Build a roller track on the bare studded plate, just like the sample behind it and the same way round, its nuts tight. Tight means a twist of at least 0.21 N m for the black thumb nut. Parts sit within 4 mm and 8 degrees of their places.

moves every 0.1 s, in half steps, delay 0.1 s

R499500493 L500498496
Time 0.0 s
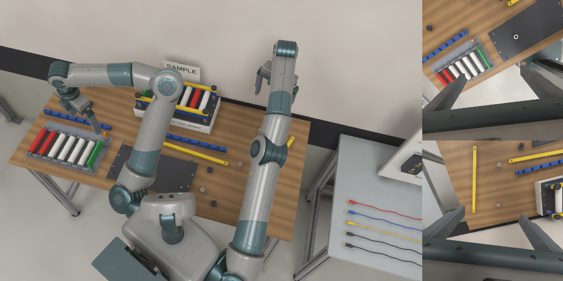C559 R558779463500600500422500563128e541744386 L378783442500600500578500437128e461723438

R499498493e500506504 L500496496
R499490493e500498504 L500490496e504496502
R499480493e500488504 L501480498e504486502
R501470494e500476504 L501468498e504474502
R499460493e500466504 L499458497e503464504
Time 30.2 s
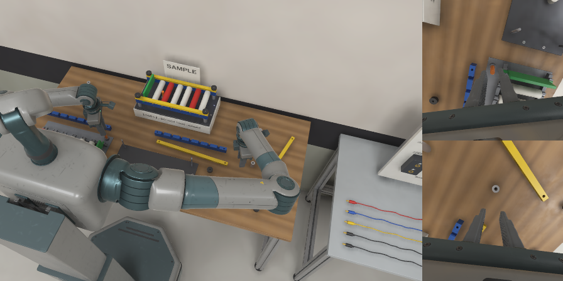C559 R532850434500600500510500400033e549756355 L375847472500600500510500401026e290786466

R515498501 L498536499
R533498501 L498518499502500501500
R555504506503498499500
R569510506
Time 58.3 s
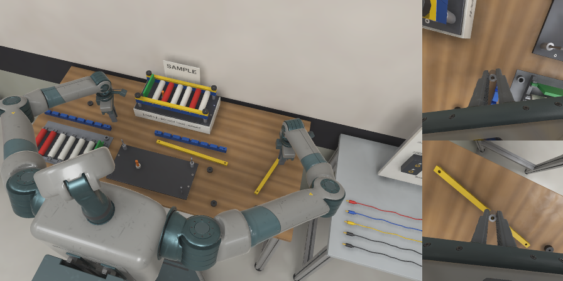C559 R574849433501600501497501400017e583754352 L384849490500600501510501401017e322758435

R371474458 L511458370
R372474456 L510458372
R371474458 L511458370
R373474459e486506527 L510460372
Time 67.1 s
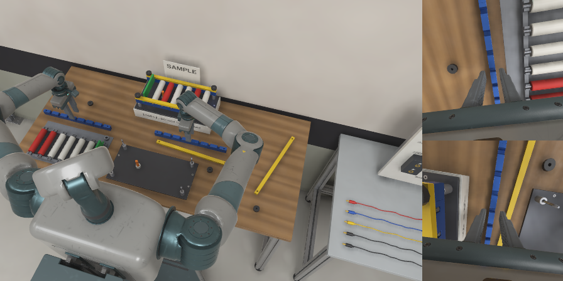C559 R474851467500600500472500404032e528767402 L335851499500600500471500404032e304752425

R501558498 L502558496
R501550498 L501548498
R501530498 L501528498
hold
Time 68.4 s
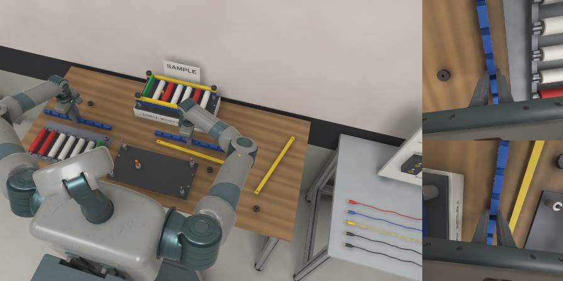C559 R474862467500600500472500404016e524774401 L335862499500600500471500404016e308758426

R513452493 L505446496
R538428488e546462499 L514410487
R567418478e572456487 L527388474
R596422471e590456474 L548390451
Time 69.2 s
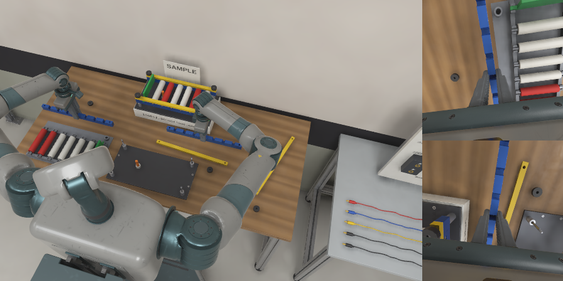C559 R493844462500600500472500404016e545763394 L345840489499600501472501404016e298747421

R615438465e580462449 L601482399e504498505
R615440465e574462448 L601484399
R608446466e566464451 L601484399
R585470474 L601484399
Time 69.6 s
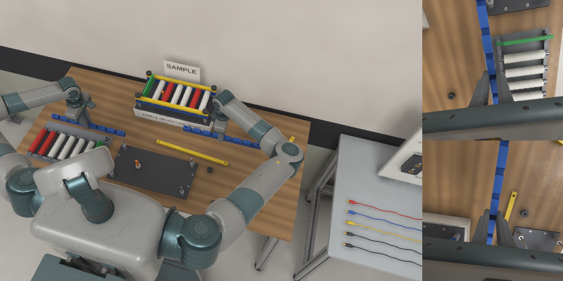C559 R512834456500600500472500404016e560757385 L361837473499600501472501404016e297746420

R557498480 L601484401
R528508490 L601484401
R512506495 L600482403
L601484401
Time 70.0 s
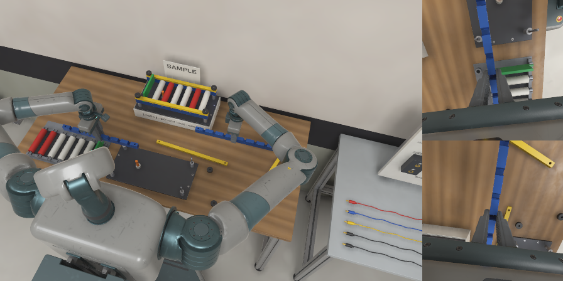C559 R524832452500600500472500404016e566754378 L378835456499600501472501404016e301749423

L601484401
L600484398e574526549
L599484400
L597488404
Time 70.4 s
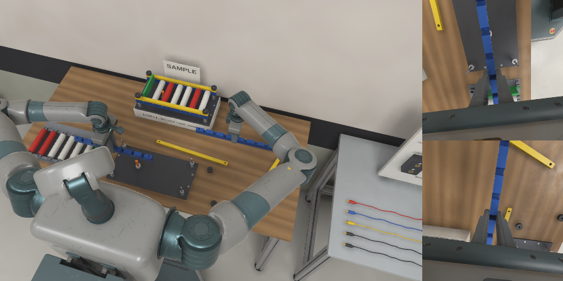C559 R524832452500600500472500404016e566755378 L395833439499600501472501404016e311754430

L589498411
L563516434
L537532458
L514530482
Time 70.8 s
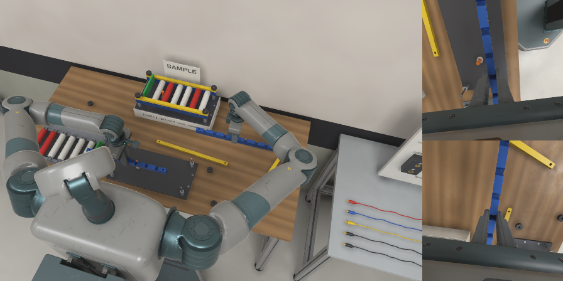C559 R525833452500600500472500404016e566755378 L410832424499600501472500404016e327760437

hold
hold
L499496497
hold
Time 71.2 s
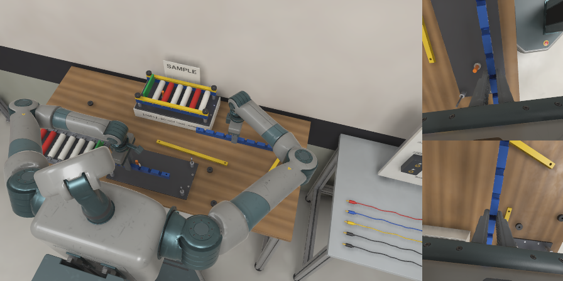C559 R524833452500600500472500404016e567755378 L412837422500600500471500404016e329764437

L502496496
L515496488
L532498478
L554498465
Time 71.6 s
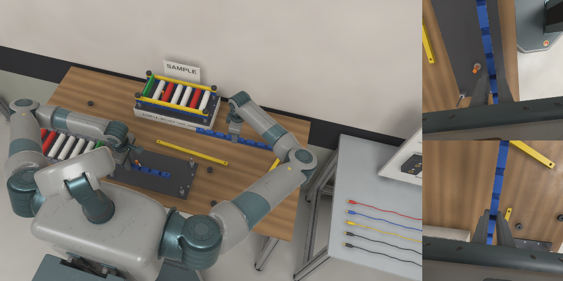C559 R525833452500600500472500404016e566755378 L412837422500600500471500404016e329764437

L568500456
L569498454
L559500460
L536504474
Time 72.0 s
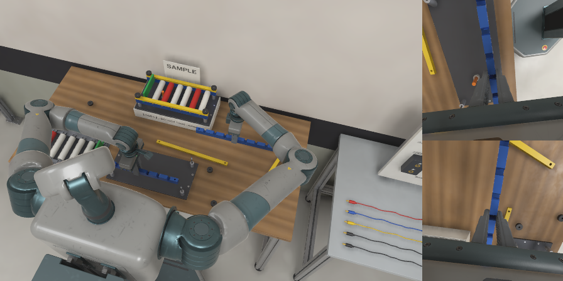C559 R525833452500600500472500404016e566755378 L422837415499600500472500404016e342769440

L516510486
L503514495499500497500
L497518496
L496524498
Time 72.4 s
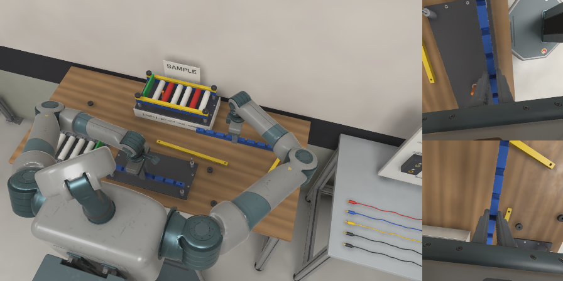C559 R525833452500600500472500404016e567755378 L427839412500600500471500404016e348772441

L499526497
L498518499
hold
hold
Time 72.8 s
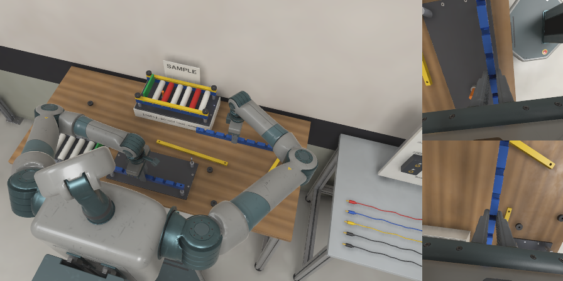C559 R525833452500600500472500404016e566755378 L427844412500600500471500404016e346774439

L499498497
hold
L499500497
L499512497
L499530497
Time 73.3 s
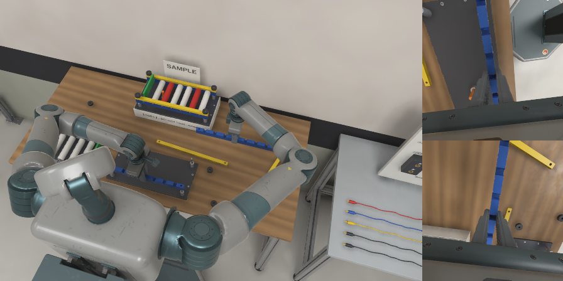C559 R525833452500600500472500404016e566755378 L427844412500600500471500404016e346774439

L499542497502500501500
L499542497
L498526499
hold
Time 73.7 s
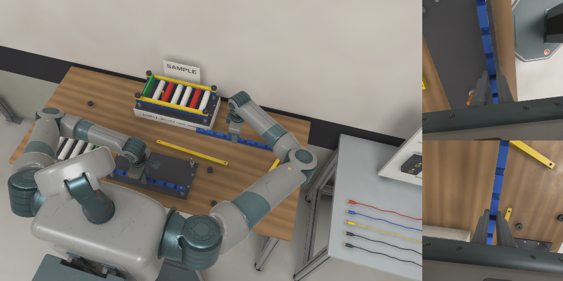C559 R525833452500600500472500404016e566755378 L427851412500600500471500404016e346778437

L498500499500500500500
hold
hold
hold
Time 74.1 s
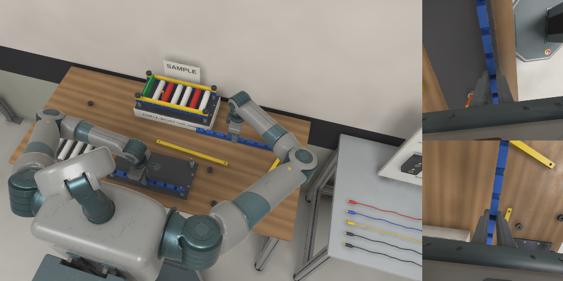C559 R525833452500600500472500404016e566755378 L427852412500600500471500404016e346779437

hold
hold
hold
L498496499
hold
hold
L499498497500500500514
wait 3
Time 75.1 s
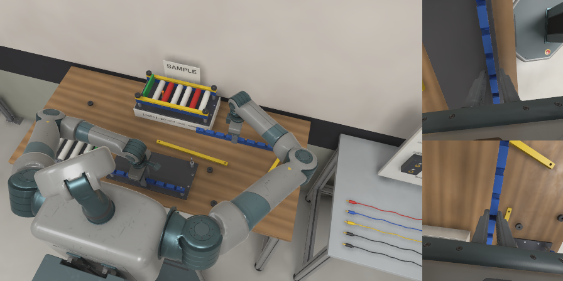C559 R525833452500600500472500404016e566755378 L427852412500600500471500404030e346778437

hold
L498498499
L496484498
L498460499
R487494495 L490438502500496500500
R467494490 L478428509500488500500e480456517
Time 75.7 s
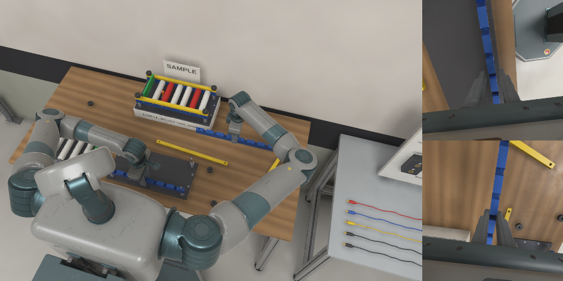C559 R525833452500600500472500404016e566755378 L427850412500600500471500404030e346777437

R436494485 L459438519500476500500
R405492478 L443458527500464500500
R383492473 L430480531500458500500
R373492471 L424492535500454500500
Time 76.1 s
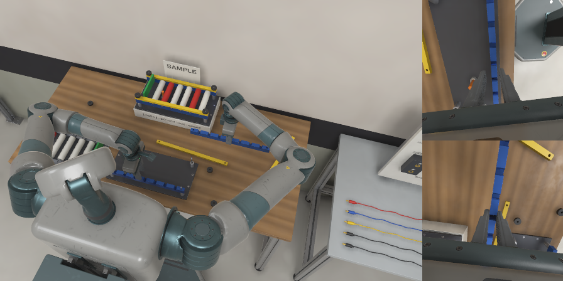C559 R516832450500600500471500404016e564756381 L421840415500600500483500402030e340771439

R370492469 L423498537500452500503
R370492469499500502500 L423498539500452500500
R370492469e437512548 L423498539500452500500
R372492470 L423498537500452500500
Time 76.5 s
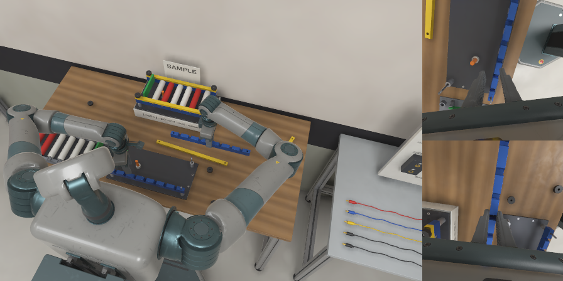C559 R494832446500600500471500404016e556759388 L409839422500600500511500401033e325768433

R370492469 L423498537500452500500
R370490469 L424496538502452501500
R372494468 L424496538502452501500
R379500469 L424496538502454501500
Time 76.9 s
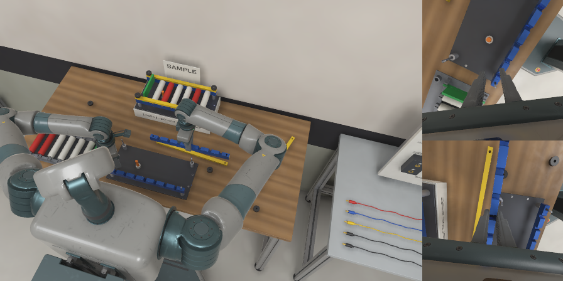C559 R472831441500600500471500404016e544761396 L395839429500600500538500408033e311763426

R403514475 L424498538500454500503
R435530482 L426498538500452500500
R469532491 L427498537500452500500e453466465
R489520494 L427496537499452502500
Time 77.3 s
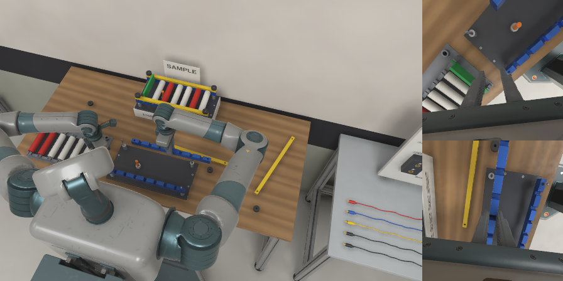C559 R454833438500600500471500404016e531765402 L382839436500600500562500422036e300758419

L427496537500454500500
L424496538502452501500
L425500536502452501500
L429502533502452501500
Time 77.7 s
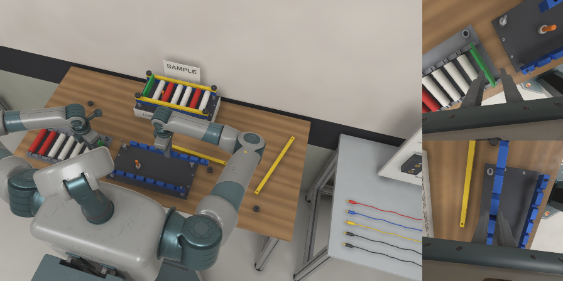C559 R452836437500600500471500404016e530767401 L370839443500600500582500443036e292753412

L437514531500458500500
L449528525500464500500
L461544518500476500500
L477552510
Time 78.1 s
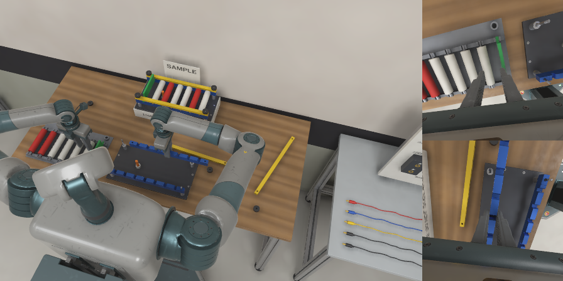C559 R452836437500600500471500404016e530767401 L358841449500600500594500466036e288750407

L488546505502496501500
L496528500
hold
hold
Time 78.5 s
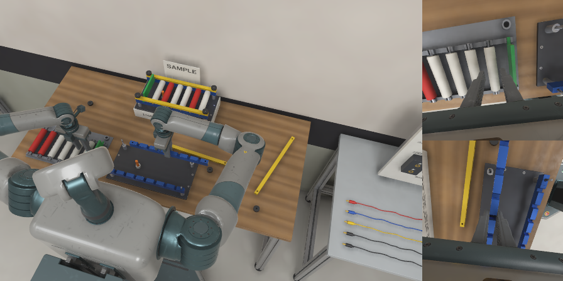C559 R452836437500600500471500404016e530767401 L355849451500600500596500471036e288752407

R502496496
hold
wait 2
L505496498
hold
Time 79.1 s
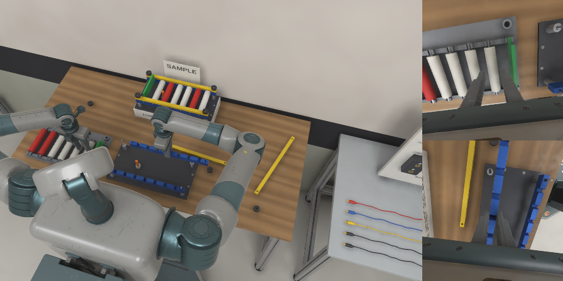C559 R452836437500600500471500404016e530767401 L355849451500600500596500471036e288752407

hold
hold
hold
R485496508 L498520495
R468498519 L497540492
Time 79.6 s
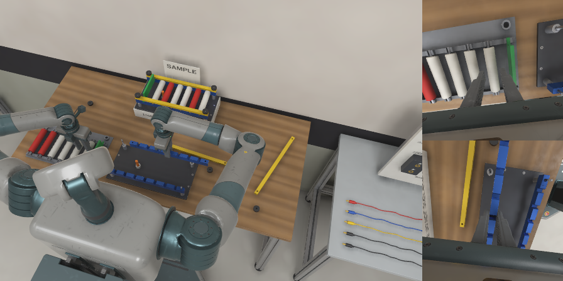C559 R452836437500600500471500404016e530767401 L355849451500600500596500471036e288753407

R447498533 L496558491
R433500542 L497554494
R433498542 L499538497
R441500535
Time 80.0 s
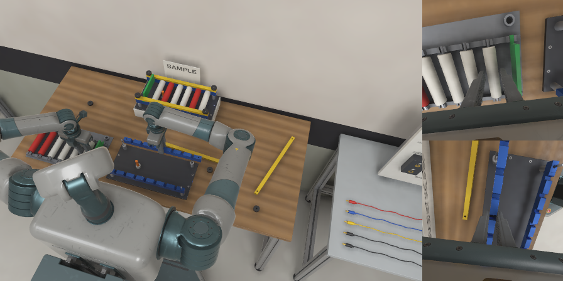C559 R443837443500600499472499404016e521767405 L354859450500600500596500471036e289756407

R465502520
R485508508
R498514499
R501520498e494506499
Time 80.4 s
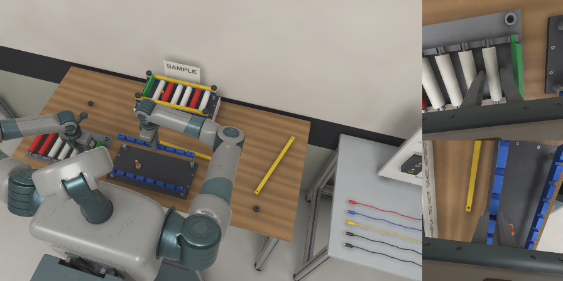C559 R437838447500600500471500404016e513767407 L355860450500600500596500471036e290757407

R501524498e492508498
R501524498e492508498
R501516498
hold
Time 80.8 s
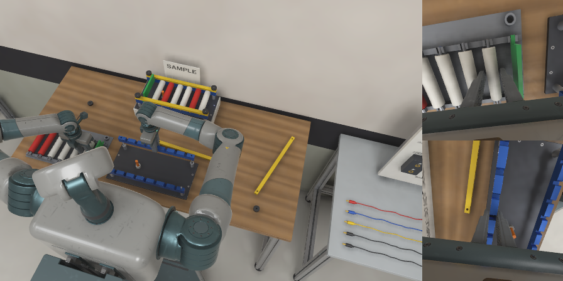C559 R437843447500600499471499404016e512769407 L355860450500600500596500471036e290757407

R502500496502500501500 L502498496
hold
hold
R500498496
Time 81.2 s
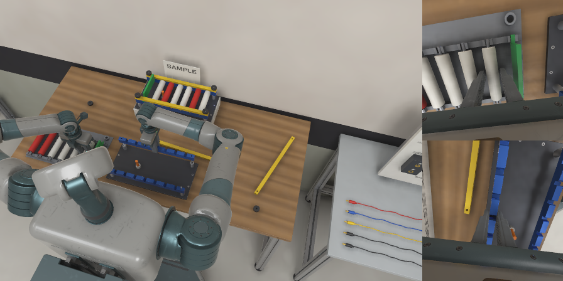C559 R437844447500600500471500404016e512769407 L355860450500600500596500471036e290757407

R498498495501502503500
hold
R501496494502504501500
hold
hold
